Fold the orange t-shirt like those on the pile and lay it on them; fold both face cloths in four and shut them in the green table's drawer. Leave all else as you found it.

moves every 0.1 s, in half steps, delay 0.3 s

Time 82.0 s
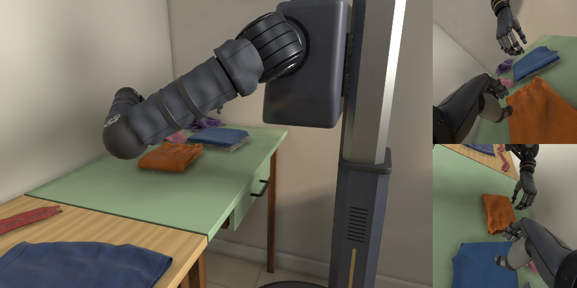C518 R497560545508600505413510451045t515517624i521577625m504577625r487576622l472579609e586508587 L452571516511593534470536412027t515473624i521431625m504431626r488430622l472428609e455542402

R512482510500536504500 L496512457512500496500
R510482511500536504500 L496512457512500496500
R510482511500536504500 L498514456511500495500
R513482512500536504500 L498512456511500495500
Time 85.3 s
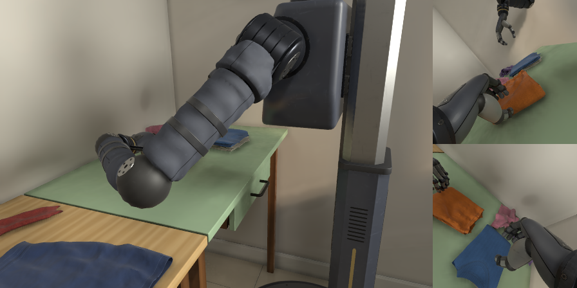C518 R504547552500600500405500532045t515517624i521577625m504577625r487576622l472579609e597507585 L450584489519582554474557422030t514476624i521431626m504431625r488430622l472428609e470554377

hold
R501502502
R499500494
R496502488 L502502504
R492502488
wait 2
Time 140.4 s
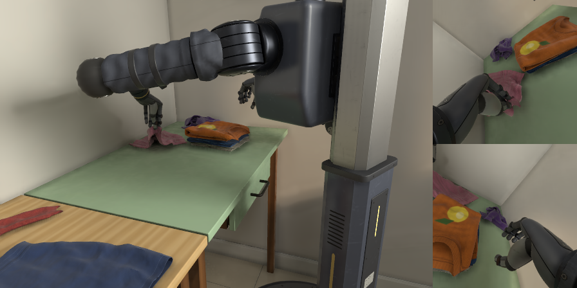C518 R531559575482597519433474570045t515517624i521577625m504577625r487577622l472579609e613574532 L442570537500600500472500404001t515462625i521446627m504446626r487452622l472451610e432515437

R499500499 B500500571
L500498497 B500500572
B500500570
B500500564
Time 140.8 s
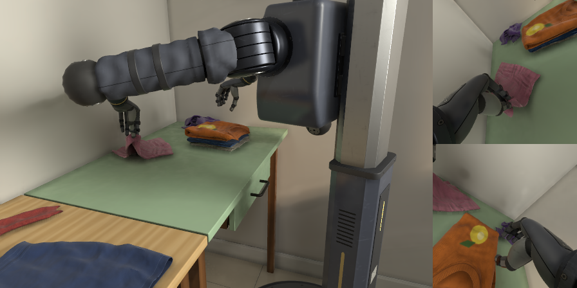C518 R507559565479597515421474556045t515517624i521577625m504577625r487577622l472579609e597574539 L426570510500600500492500400001t515462625i521446627m504446626r487452622l472451610e436515412

L501500502 B500500555
B500500544
L502500504 B500500531
R502500504 L502500504 B500500516
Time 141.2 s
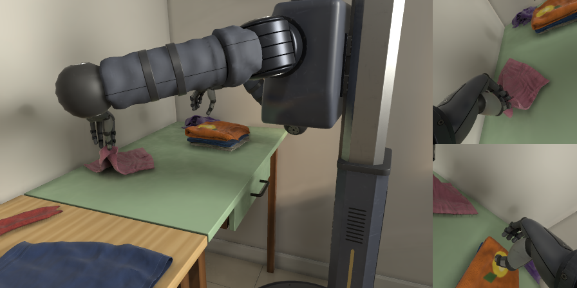C518 R484559550476597511411474539045t515517624i521577625m504577625r487577622l472579609e577574543 L416570479500600501512501401001t514462625i521446627m504445626r487453622l472451610e447514385

R504500505 L502500505
hold
hold
R499500498
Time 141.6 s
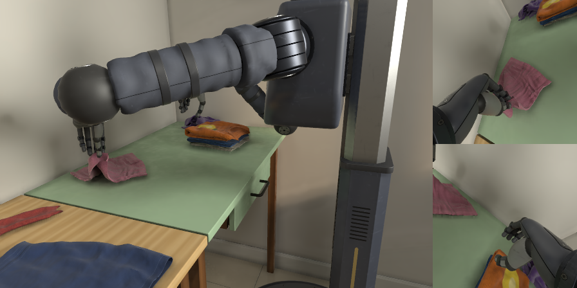C518 R476559543475597509409474531045t515517624i521577625m504577625r487577622l472579609e567574543 L414570467500600501520501402001t514462625i521446627m504445626r487453622l472451610e453515373

hold
hold
hold
R484504474498498496500t500504500i500496500m500496500r500495500l500495500 L497502497
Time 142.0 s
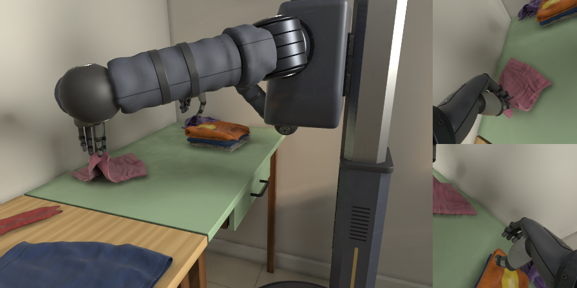C518 R476559543475597509409474531045t515517624i521577625m504577625r487577622l472579609e568574543 L414570468500600500520500402001t514462625i521446627m504445626r487453622l472451610e453515374

R468508446498496494500t500505500i500495500m500495500 L494504492500498500500
R460510437499494492500m500495500 L491506489
R460512437499494492500t500505500m500499500 L491506489500498500500
R462512438499494492500t501515497i500493498m500497499 L492506492500498500500
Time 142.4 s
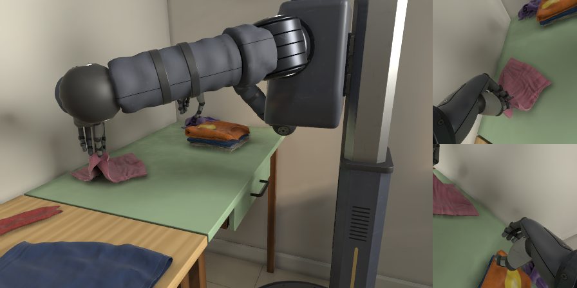C518 R474560540477597507408476531041t515518624i521575625m504575625r487574622l472576609e566574543 L414571468500600500520500402001t514462625i521446626m504445626r487453622l472451610e453515374

R463510440497494493500t500502500i500498500m500499500 L494506492500498500500
R460508439498494494500t500497500i500501500e451494478 L492504492500498500500
R461510436498494494500e454484498 L492504491500498500500
R462510438497494493500m500501500e452474514 L492506491500498500500
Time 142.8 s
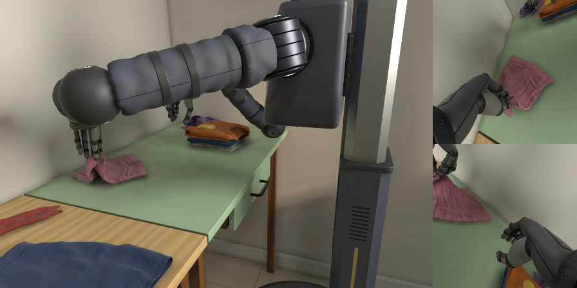C518 R466563526483598506405482527026t516529623i521568624m504571625r487572622l472574609e554575537 L412572466500600500522500402001t514462625i521446626m504445626r487453622l472451610e454515373

R463510440497494493500e449468518 L492506491
R463510440497496493500e447466514 L492504491498498501500
R462514438497496493500e448464510 L492504491498496501500
R463522444498494494500e456466510 L491506489
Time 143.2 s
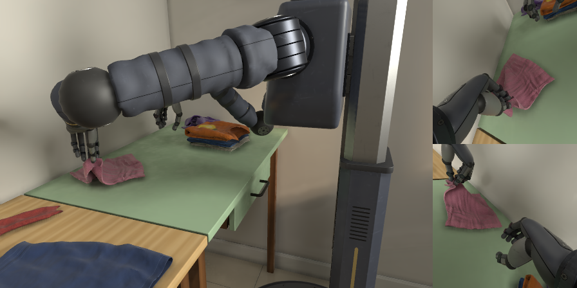C518 R457565512488599503403487523034t515523624i521571625m504571625r487572622l472574609e543571535 L410573464500600500523500403001t514462625i521446626m504445626r487453622l472451610e454516372

R465534450498496496500e465470509 L491506489500498500500
R467540453498496494500e467476499 L491506489500498500500
R465538454498496494500e470488480 L491506489500498500500
R464538452498496496500 L491506489500498500500
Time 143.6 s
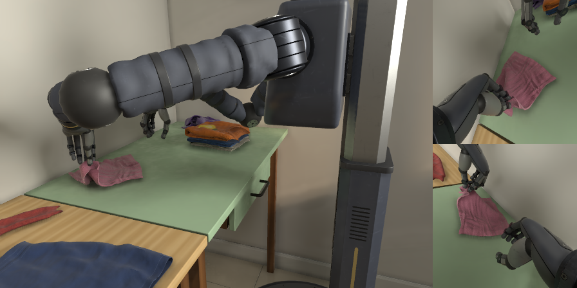C518 R449569499493600502402493520034t515522624i521571625m504572625r487572622l472574609e532564538 L408575461500600500525500403001t514462625i521446626m504445626r487452622l472451610e454516371

R466538452498496496500 L493506488500498500500
R467538453499496494500 L493506488500498500500
R468536457 L492506491500498500500
R480522474499498498500 L496504495500498500500
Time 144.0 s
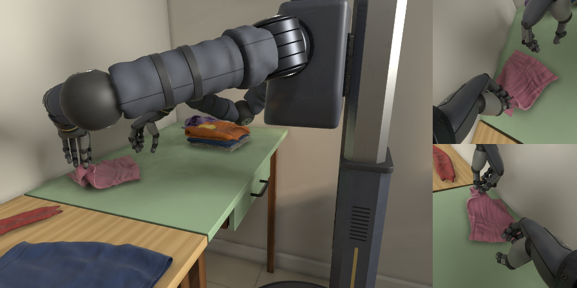C518 R441578488497600501402497517034t515522624i521571625m504572625r487572622l472574609e525560534 L406576459500600500526500404001t514462625i521446626m504445626r487452622l472451610e455517371

R494506492 L499502498
hold
hold
hold
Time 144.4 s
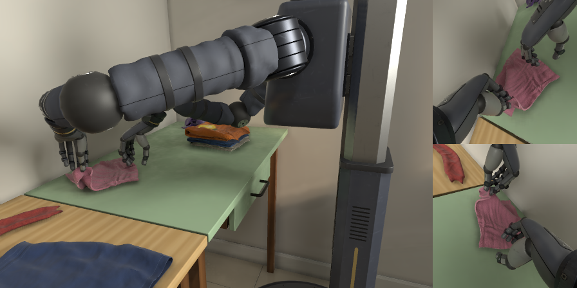C518 R436584481501600500401501515034t515522624i521571625m504572625r487572622l472574609e520560526 L405577457500600500528500404001t514462625i521446626m504445626r487452622l472451610e455517370

hold
R490508482500508500500
R481514467500514500500e477488473
R478516459500516500500e469478474
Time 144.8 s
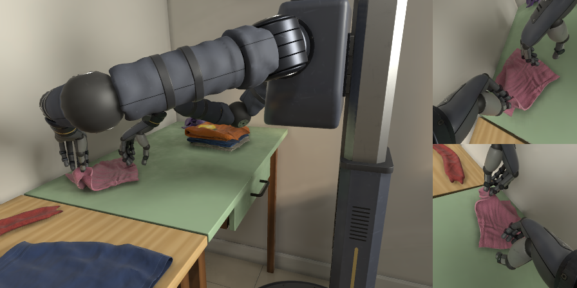C518 R436584481500600500401500515034t515522624i521571625m504572625r487572622l472574609e520560526 L405577457500600500528500404001t514462625i521446626m504445626r487452622l472451610e455517370

R480516465500514500500e471476478
R488516477500510500500e482482488
R497516493e492490501
R500516500e500496509
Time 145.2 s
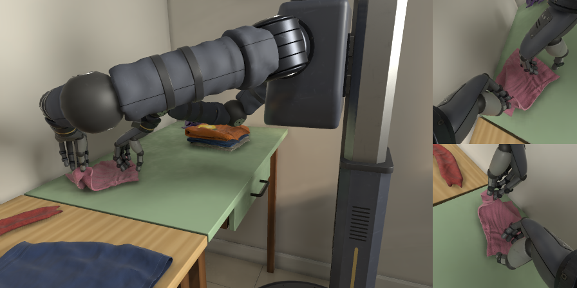C518 R432587474500600500403500525034t515522624i521571625m504572625r487572622l472574609e516558522 L405577457500600500528500404001t514462625i521446626m504445626r487452622l472451610e455517370

R501518502e500496511
R500516500e498494512
R500514500e498494510
R501508502
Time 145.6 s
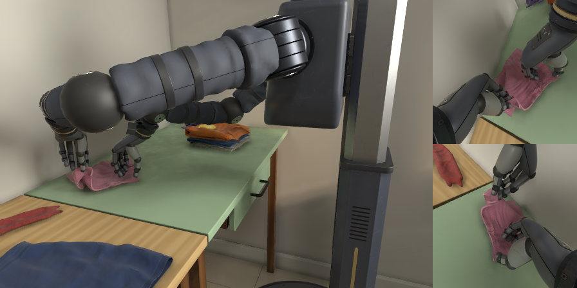C518 R431591472500600500404500528034t515522624i521571625m504572625r487572622l472574609e514555521 L405577457500600500528500404001t514462625i521446626m504445626r487452622l472451610e455517370

Rt500502500i500499500r500495500l501495500
Rt500507499i500497500m500499500
Rt500511498i500495499m500497499
Ri500495499l500498500
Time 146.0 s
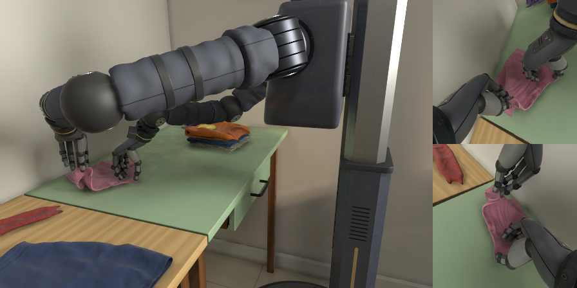C518 R431593472500600500404500528034t515522624i521571625m504571625r487571622l472574609e513554522 L405577457500600500528500404001t514462625i521446626m504445626r487452622l472451610e455517370

Rt500505499m500497500r500498500l500498500
R500502500t501505499i500496500m500497500l500498500
R498502501t502518494i499490498m500494499r500498500l500498500e497494503
R496502500t504531486i499482494m500490497r500498500l500498500e492488508
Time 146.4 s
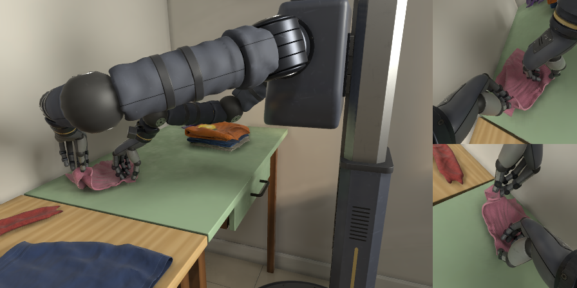C518 R431593473500600500404500528021t515532622i521567624m504569624r487567622l473569609e513554522 L405577457500600500528500404001t514462625i521446626m504445626r487452622l472451610e455517370

R494502502t504529486i499482494m500490497r500497500l500497500e491486508
R494500502t503523488i500484494m500491498r500496500l500496500e492486508
R496500502t503523487i500482494m501491498r500496500l500496500e492486508
R494500502t503524486i500481493m501491497r500496500l500496500e492486506
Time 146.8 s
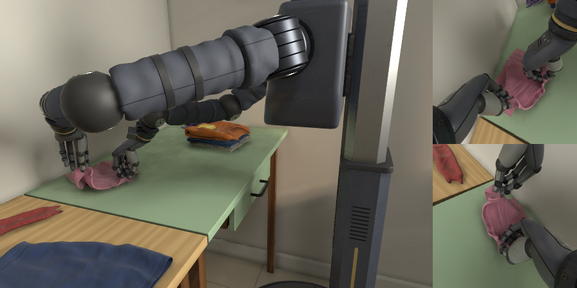C518 R431593473500600500404500528002t516544619i520561623m504562623r487564622l473566609e512553523 L405577457500600500528500404001t514462625i521446626m504445626r487452622l472451610e455517370

R494500501t503525486i499480493m501490497r500496500l500496500e492486506
R494502501t503526485i498479492e492486506
R494502502t503527485m500490497r500498500l500498500e492488506
R496502502t503528484i499478491m500489496r500498500l500498500e493488505
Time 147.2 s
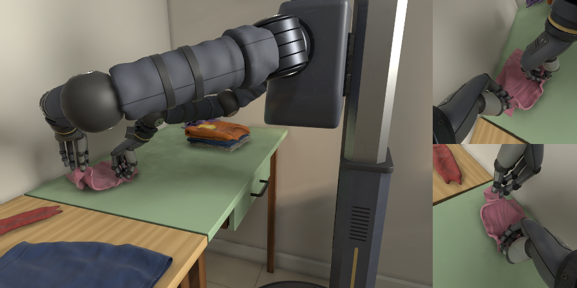C518 R430593473500600500404500528001t517544620i522561624m505561624r487559622l472561609e510549524 L405577457500600500528500404001t514462625i521446626m504445626r487453622l472451610e455517370

Rr500498500l500498500
R498502501t504529483i498477490m500489495r500498500l500498500
Ri492479491m500488495r500498500l500498500
Rt504528484i490484493r500498500l500498500
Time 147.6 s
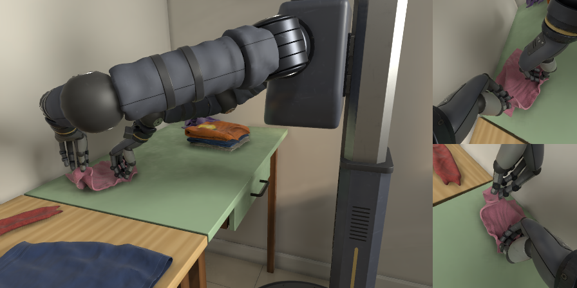C518 R428593473500600500404500528000t519544620i525560625m504559625r487556622l472558609e508546526 L405577457500600500528500404001t514462625i521446626m504445626r487453622l472451610e455517370

Rm501487495r500498500l500498500
Rt506527484i493485493r500498500l500498500
Ri496482491
Rm502486494r500498500
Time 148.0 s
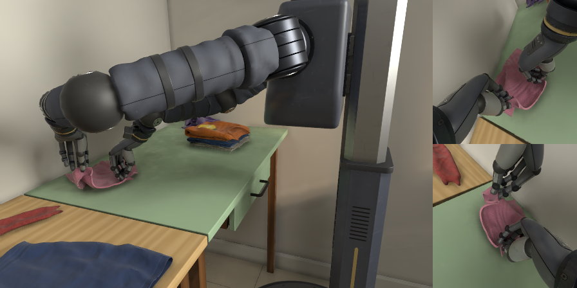C518 R428593473500600500404500528000t513549619i525554624m503559625r487554622l472556609e508546526 L405577457500600500528500404001t514462625i521446626m504445626r487453622l472451610e455517370

Rt507526484i493485493l500499500
Ri498482492
hold
Rt508527483m501485493r500499499l500499500
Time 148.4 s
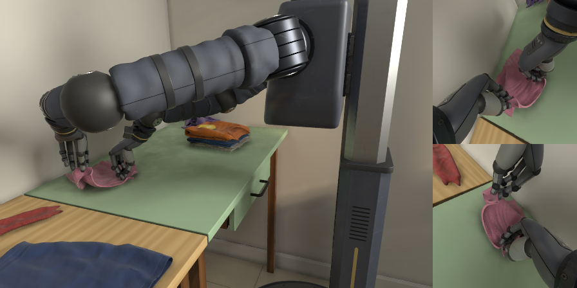C518 R428593473500600500404500528000t511550619i521553624m503559625r487552622l472554609e508546526 L405577457500600500528500404001t514462625i521446626m504445626r487452622l472451610e455517370

Ri499481491
Ri500481490r500498499
R503502501l501499500
R506490504500498500500m503484493 L502496499
R512476508 L506492498500502500500
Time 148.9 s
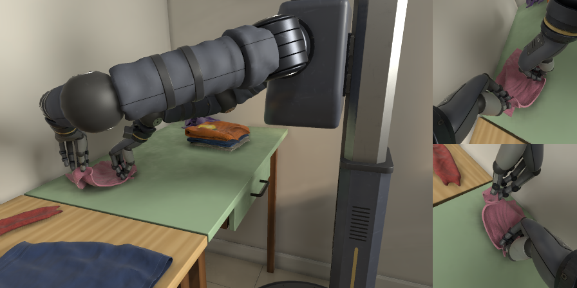C518 R428593473500600500404500528000t510550619i520553624m501559626r487552622l472553609e508546526 L405577457500600500528500404001t514462625i521446626m504445626r487453622l472451610e455517370

R515466509500498500500 L509490496500504500500
R515462509500496500500 L509490496
R512462508500496500500 L509490496500502500500
R513464510500496500500 L510490498500504500500
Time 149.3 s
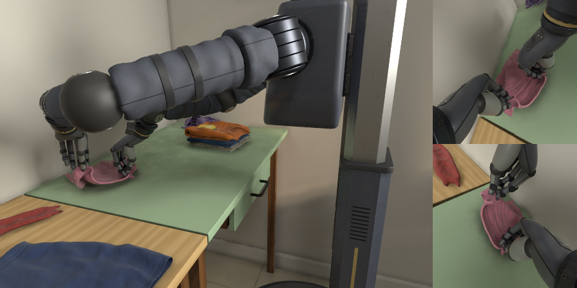C518 R430590474500600500404500527000t510550619i521552624m502559626r487551622l473552609e509546527 L406576457500600500527500404001t514462625i521446626m504445626r487452622l472451610e455517369

R521462513500492500500 L518482501500506500500
R528458519500488500500 L528472503500508500500
R529456522499488498500 L533468505500508500500
R529456522499486498500e509480542 L533468505500508500500
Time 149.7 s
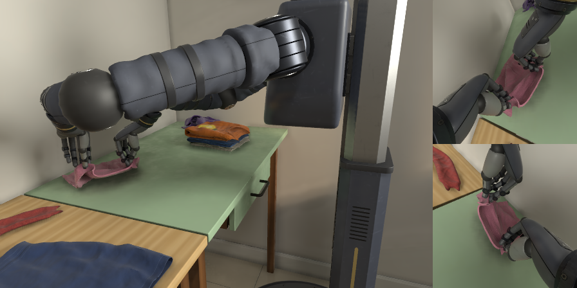C518 R433581476500600500403500523000t510550619i521552624m502559626r487551622l473552609e509544532 L408574456500600500524500403001t514462625i521446626m504445626r487452622l472451610e456516368

R529456522500486500500 L531468506500510500500
R529458522500486500500 L533468505499510498500
R529458522500486500500 L533468505499510498500
R531456521500486500500 L533468505500508500500
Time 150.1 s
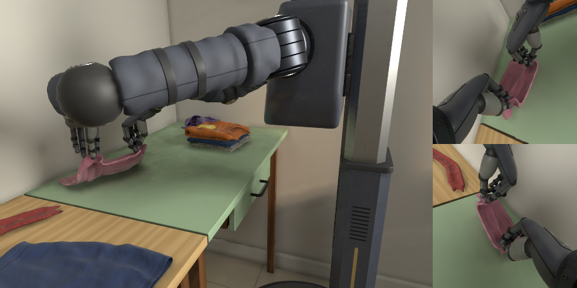C518 R439572481500600500401500513000t510550619i521552624m502560626r487551622l473552609e511541540 L415567457499600500518500402001t514462625i521446627m504445626r487453622l472451610e457514365

R531458521499486498500 L533468505500508500500
R529458522499486498500 L533468505500510500500e500482496
R528460520502488499500 L534468507500510500500
R530464520502488499500 L536468508500508500500
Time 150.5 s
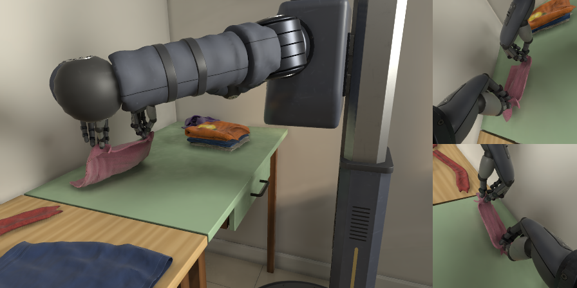C518 R446562486499600500400499503000t510550619i521552624m502560626r487551622l473552609e515538549 L422560458500600500511500401001t514462625i521446627m504445626r487453622l472451610e457511363

R532466519499488498500 L538468508499508498500
R530466520500488500500 L538468507499510498500
R530466520500488500500 L538470507500510500500
R530466520500488500500 L538468508500510500500
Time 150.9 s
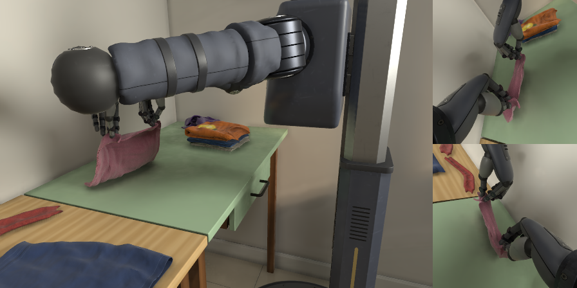C518 R453554490500600500400500493000t510550619i521552624m502560626r487551622l473552609e518534555 L430553460499600500504500400001t514462625i521446627m504445626r487453622l472451610e458508362

R530466520499488498500 L538468507500508500500
R531466521499488498500 L539468509500508500500
R531466521500488500500 L539468509500510500500
R532466519500488500500e520476526 L538468508499510498500
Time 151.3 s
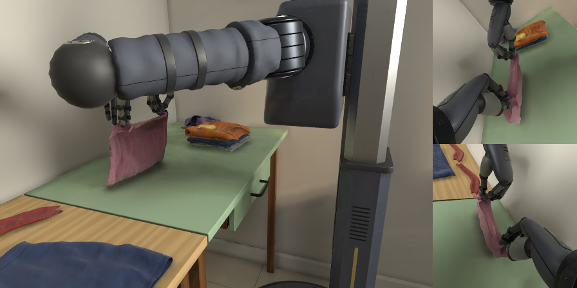C518 R459547495499600500401499484000t510550619i521552624m502560626r487551622l473552609e522531561 L438546462500600500497500400001t514462625i521446627m504445626r487453622l472451610e457506362

R533468516500488500500 L539470505499510498500
R533468512500488500500 L543470503500510500500
R533470510501490497500 L542470501500508500500
R533470512501490497500e507490506 L542468501500508500500e500480500
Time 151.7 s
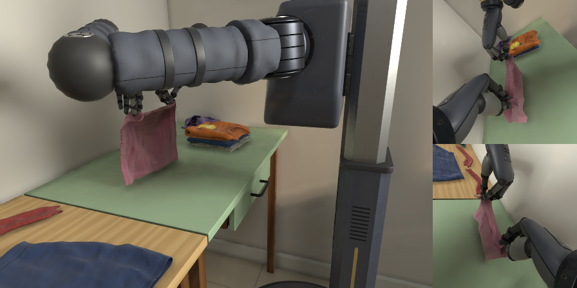C518 R466539499499600500403499476000t510550619i521552624m502560626r487551622l473552609e526527567 L447539463500600500490500401001t515462625i521446627m504445626r487453622l472451610e457504363

R533470512500488500500e519486518 L542470501500510500500
R533472512500490500500 L539472500500510500500
R521480508500494500500 L526482500
hold
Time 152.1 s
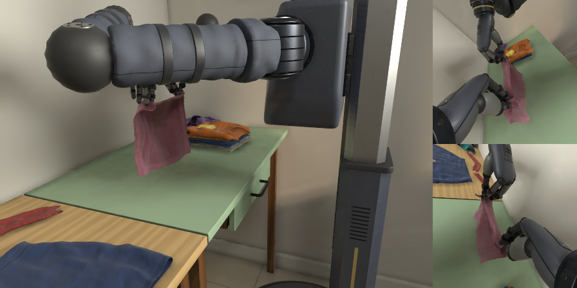C518 R474532501500600500405500468000t510550619i521552624m502560626r487551621l473552609e530524570 L456532464500600500483500401001t515462625i521446627m504445626r487453622l472451610e457500363

R500500500 L497500499
hold
hold
L500500500
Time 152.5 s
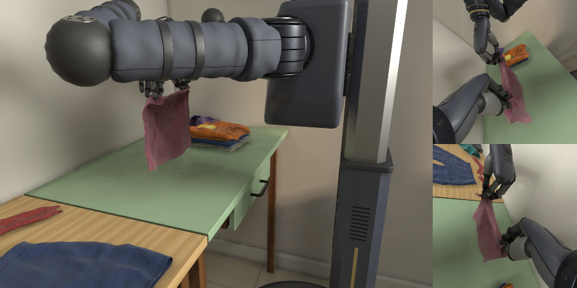C518 R477529502500600500407500464000t510551619i521552624m502560626r487551621l473552609e532521573 L461529464500600500480500402001t515461625i521446627m504445626r487453622l472451610e457498364

hold
hold
hold
hold
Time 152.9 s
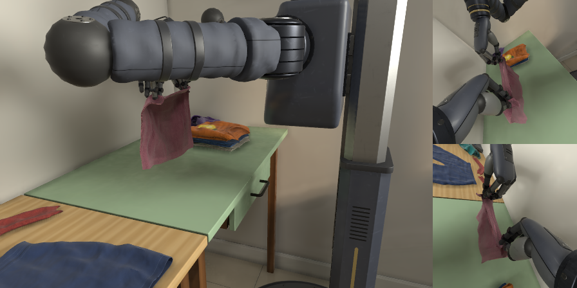C518 R477529502500600500407500464000t510551619i521552624m502560626r487551621l473552609e532521573 L461529464500600500480500402001t515461625i521446627m504445626r487453622l472451610e456498364

hold
hold
hold
hold
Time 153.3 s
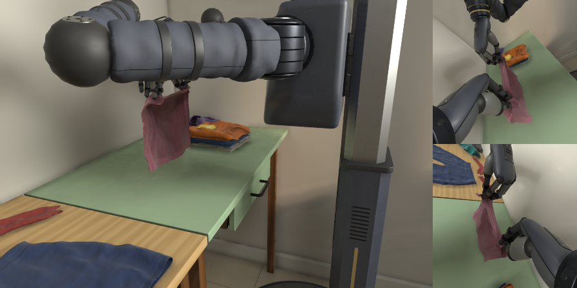C518 R477529502500600500407500464000t510551619i521552624m502560626r487551621l473552609e532521573 L461529464500600500480500402001t515461625i521446627m504445626r487453622l472451610e456498364

hold
hold
hold
hold
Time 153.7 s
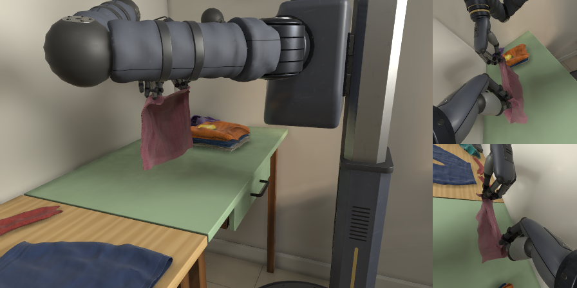C518 R477529502500600500407500464000t510551619i521552624m502560626r487551621l473552609e532521573 L461529464500600500480500402001t515461625i521446627m504445626r487453622l472451610e456498364

hold
hold
hold
hold
